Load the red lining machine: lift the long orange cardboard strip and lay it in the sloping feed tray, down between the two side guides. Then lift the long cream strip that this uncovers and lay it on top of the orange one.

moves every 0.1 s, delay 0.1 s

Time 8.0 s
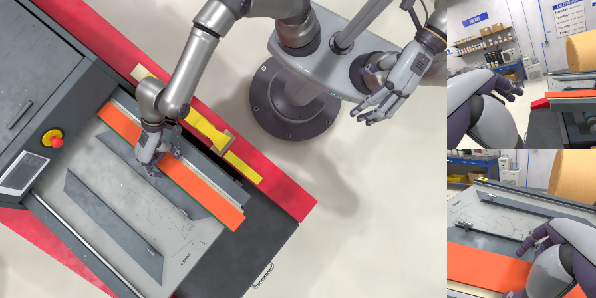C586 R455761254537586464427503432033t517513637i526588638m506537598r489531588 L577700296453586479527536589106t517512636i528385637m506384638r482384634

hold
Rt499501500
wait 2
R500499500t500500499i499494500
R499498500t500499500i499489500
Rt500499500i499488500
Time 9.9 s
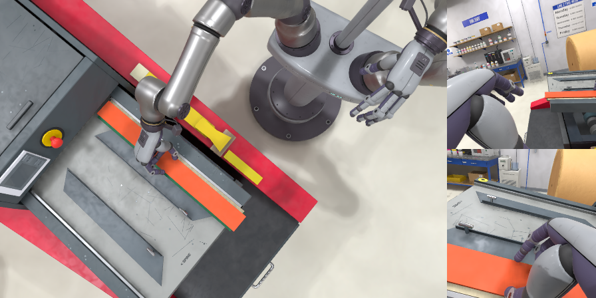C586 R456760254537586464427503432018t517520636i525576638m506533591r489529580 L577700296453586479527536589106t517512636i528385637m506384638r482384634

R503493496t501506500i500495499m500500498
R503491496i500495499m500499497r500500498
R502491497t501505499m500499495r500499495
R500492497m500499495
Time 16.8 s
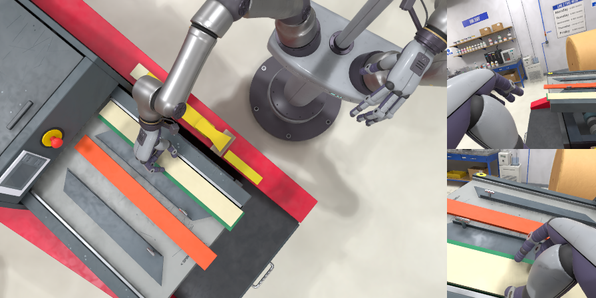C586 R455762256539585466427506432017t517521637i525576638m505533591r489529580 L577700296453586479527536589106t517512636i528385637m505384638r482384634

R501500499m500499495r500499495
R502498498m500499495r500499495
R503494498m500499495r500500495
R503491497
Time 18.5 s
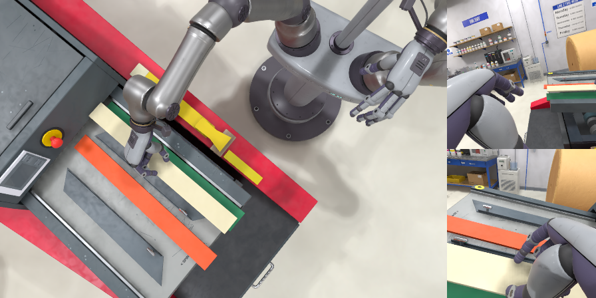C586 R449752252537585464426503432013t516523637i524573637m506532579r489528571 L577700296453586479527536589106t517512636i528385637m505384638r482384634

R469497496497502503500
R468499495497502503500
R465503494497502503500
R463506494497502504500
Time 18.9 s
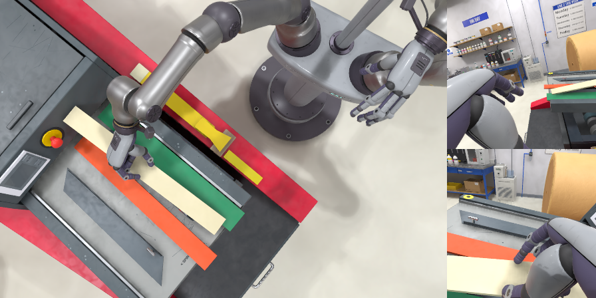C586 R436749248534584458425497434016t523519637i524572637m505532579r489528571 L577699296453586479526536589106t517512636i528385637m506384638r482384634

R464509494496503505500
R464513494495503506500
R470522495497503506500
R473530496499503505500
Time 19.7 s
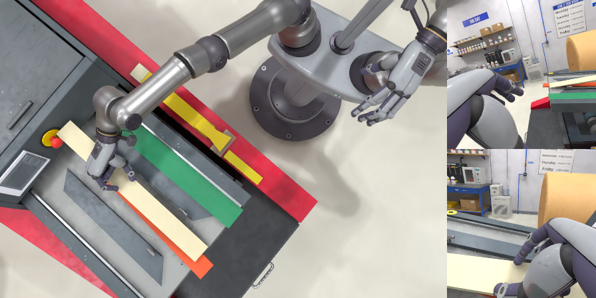C586 R423753240527581448424484437017t531518637i524570637m505532579r489528571 L577699296452585479526536589106t517512636i528385637m505384638r482384634

R495515503503501500500
R496510502
R499501501t499511498i499494498m500500504r500500504 L500500501
Rt500501499i500505500m500502513r500501510
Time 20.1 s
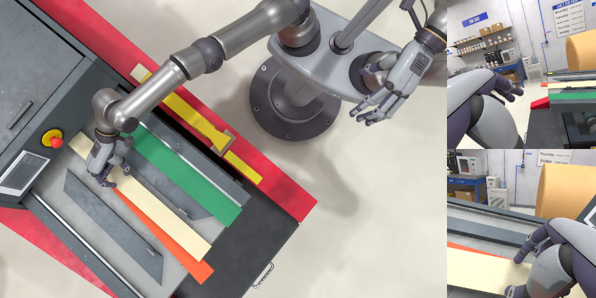C586 R419763243526583451423487437014t516522637i524573637m506532579r489528571 L577699296453586479527536589106t517512636i528385637m505384638r482384634

R501498500t500495500i501512501m500504514r500503513
Rt500492500i501512501m500503510r500502510
Rm500503509r500502509 L500500500
R500501500t500497500i500503500m500501506
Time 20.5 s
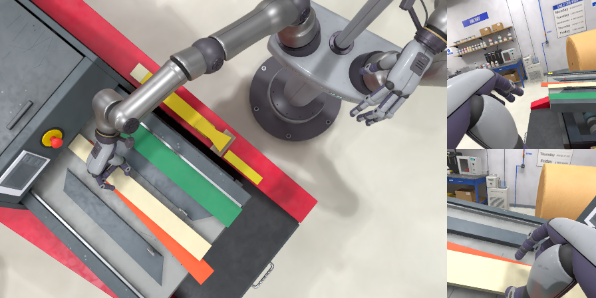C586 R419762242526583452423488437023t516519637i525583638m506535593r489530583 L577699296453586479526536589106t517512636i528385637m506384638r482384634

hold
hold
R500496501
R501491503500500501500
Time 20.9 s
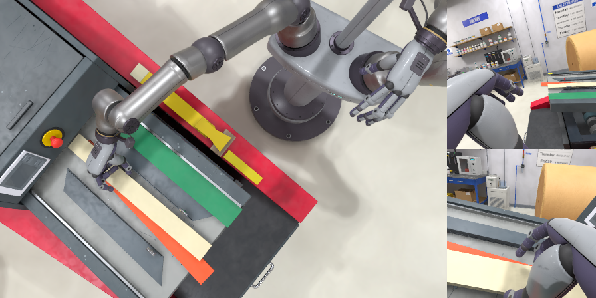C586 R419762242526583452423488437028t516516637i526586638m506536598r489531588 L577699296453586479527536589106t517512636i528385637m505384638r482384634

R504486507
R507482512500500502500t500498500i500502500
R510478518500500502500t501492500i501508500
R515475524500501502500t500487500i501513500
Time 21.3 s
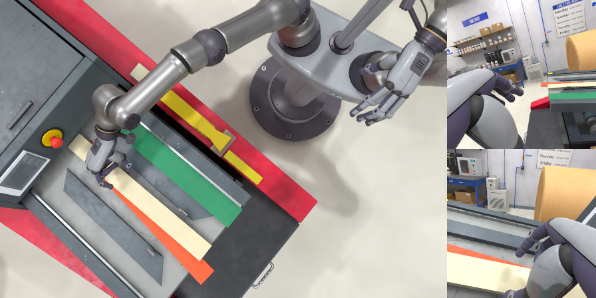C586 R421757245525584451423486437029t516516637i526586638m505536599r489531588 L576700296453586479527536589106t517512636i528385637m506384638r482384634

R519473529500501503500t500483500i501516500
R523472533500500503500t500484500i501517500
R524472534500500502500t500484499i501514500
R525473535501501502500i501510499
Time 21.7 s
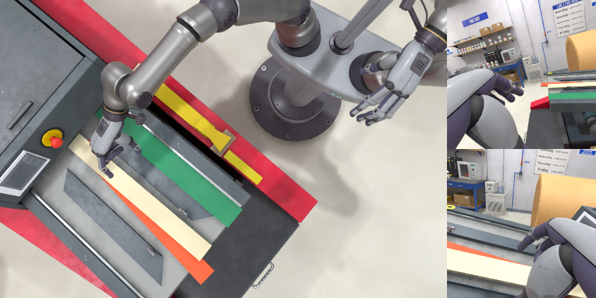C586 R428746257521584451423483438056t516498637i527605639m505536599r489531588 L576700296453586479527536589106t517512636i528385637m505384638r482384634

R522477532
R519480527500500501500
R514486519500500501500
R508491511
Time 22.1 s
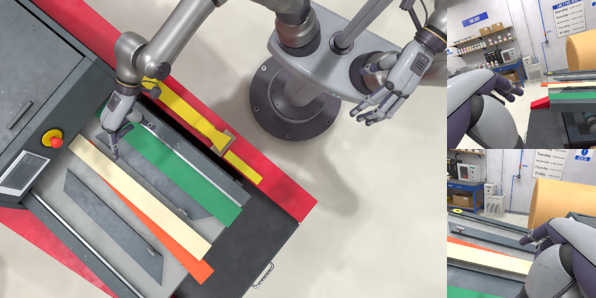C586 R437735271518585450423481439071t516488636i528614638m506536599r489531588 L576700296453586479527536589106t517512636i528385637m505384638r482384634

R503497504
hold
hold
hold
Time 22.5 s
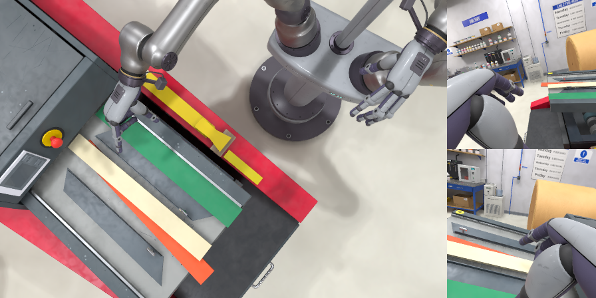C586 R440733274517585451423480439071t516488636i528614637m506536599r489531588 L576699296453586479527536589106t517512636i528385637m506384638r482384634

Rt501500500
Rt519511503i501508497m500504508r500500501
Rt551540497i503523488m500529533r499511521
Rt564572478i504536476m500585540r496553546
Rt542593456i504534474m500614512r492599535
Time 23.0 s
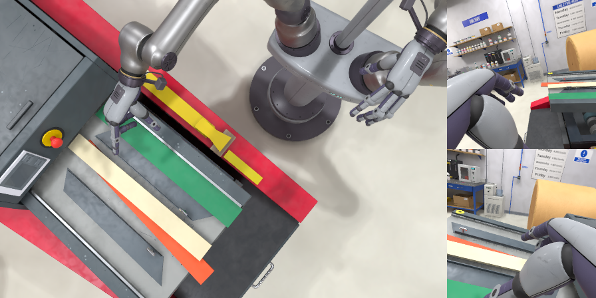C586 R439733274517585451423480439064t553511637i530630631m506552622r489536602 L576700296453586479527536589106t517512636i528385637m506384638r482384634

Rt498588450i502519482m500600480r490608500
Ri501507492
Rt479528482i501504495m500512491
Rt490506498i500499501m500491507r499509492
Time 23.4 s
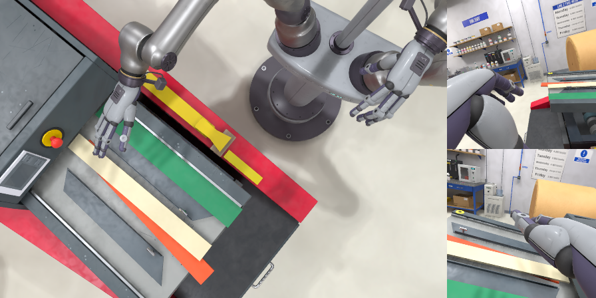C586 R439733274517585451423480439036t570609585i533656609m506665616r479649617 L576700296453586479527536589106t517512636i528385637m505384638r482384634

Rt494493510i498488512m500445527r502480514
Rt489483518i497479519m500391506r508421520
Rt479478518i497476519m500382463r510382483
Rt476482513m500421447r508400449
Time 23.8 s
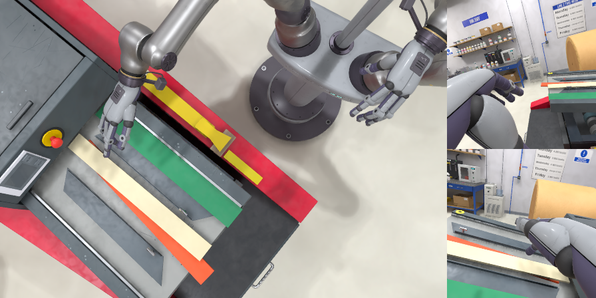C586 R439733274517585451423480439000t557601597i531642622m505580640r484601636 L576700296453586479527536589106t517512636i528385637m506384638r482384634

Rt483490504i499489506r503450448
Rt493498498i499492504
Rt499498499m500498491r500497490
R500501499t500498501m500499493r500499494
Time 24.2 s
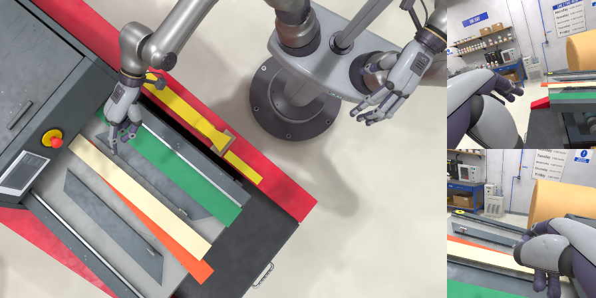C586 R439733274517585451423480439000t536589603i530626632m506528590r489525582 L576699296453586479527536589106t517512636i528385637m506384638r482384634

R500503494501500500500t500497501
R500507487
R499513477502499501500t500499500
R499519468503499501500
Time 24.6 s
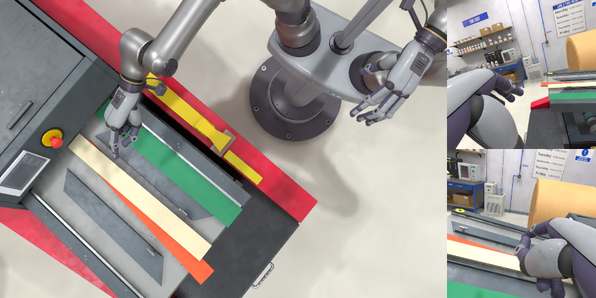C586 R439735270517586452423481439000t536586603i529624633m506528584r489525577 L577699296453586479527536589106t517512636i528385637m506384638r482384634

R499523461504500500500
R498524460505500500500
R498526459505499501500
R497527460505499501500
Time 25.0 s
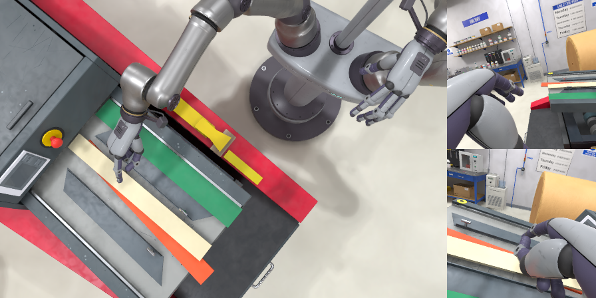C586 R439745254518589458424485436000t536586604i529624633m505528584r489525577 L576699296453586479526536589106t517512636i528385637m505384638r482384634

R498527463505500501500
R498527466505500501500
R498524472505500501500
R498523477505499500500
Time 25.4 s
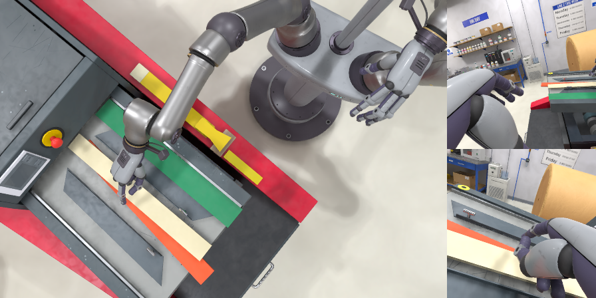C586 R438757239517592466425490435000t536586604i529624633m506528584r489525577 L576700296453586479526536589106t517512636i528385637m505384638r482384634

R498519484504499500500
R499516489504500501500
R500510494503500501500
R500507497
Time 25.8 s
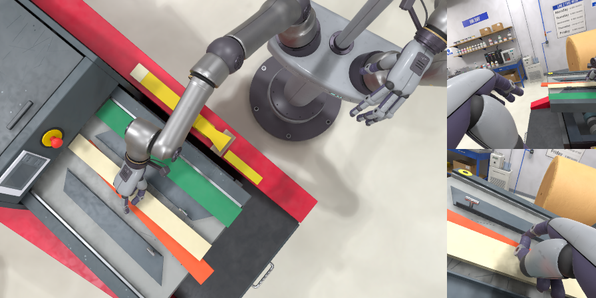C586 R438765232517595472426494433000t536586604i529624633m505528584r489525577 L576700296453586479527536589106t517512636i528385637m506384638r482384634

R500503500501500500500
R500502500
hold
hold
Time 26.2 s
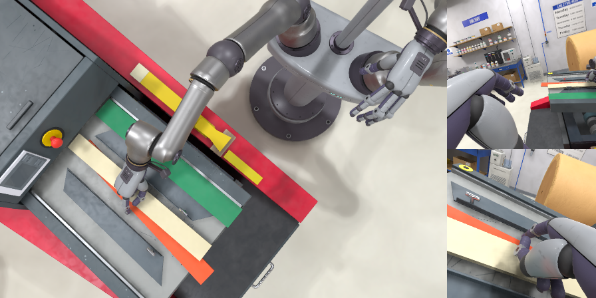C586 R438766232517595474426494433000t536586604i529624633m506528584r489525577 L576700296453586479527536589106t517512636i528385637m506384638r482384634

hold
R500501500
R501502500
R501503501
R501503501
R501504500
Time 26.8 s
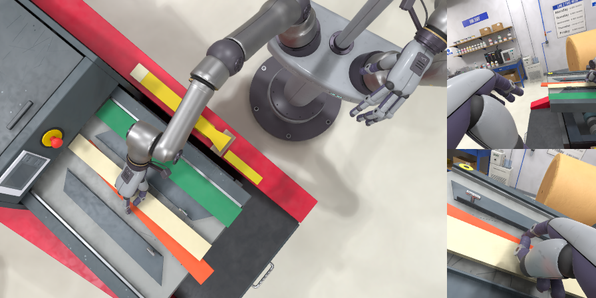C586 R438767232517595473426494433000t536586604i529624633m505528584r489525577 L576699296453586479527536589106t517512636i528385637m505384638r482384634

R501504500
R501504501
R501504501
R500499500
